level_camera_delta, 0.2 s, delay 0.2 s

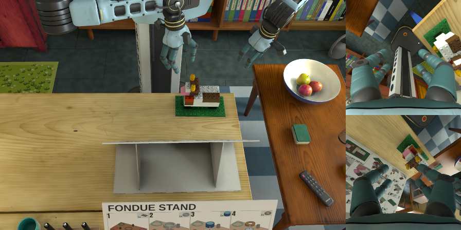R 51 753 719, 16 98 -15, 70 0 71, 57, tips 18 -37 131, 19 37 131, -19 35 131, -19 -35 131. L 310 822 822, -16 98 15, -70 0 -71, 59, tips 19 38 131, 19 -38 131, -19 -38 131, -19 38 131. Base. Camera 1001, 3 83 56, 100 -4 0

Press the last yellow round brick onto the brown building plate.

R468501518501500501502t500499500i500501500m500503501r500498500 L500500500500500500501t500500500i500500500m500500500r500500500
